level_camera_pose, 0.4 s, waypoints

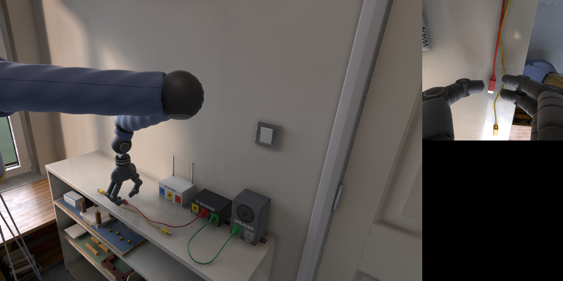R -337 625 909, -1 100 4, -58 3 -82, 30, tips 0 -27 158, 15 26 160, -15 26 160. Camera 652, 2 34 94, 100 -6 0
R416656477499600504442503418030t500500500i500500500m500500500

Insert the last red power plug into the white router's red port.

R416656477500600504442503418030t500501500
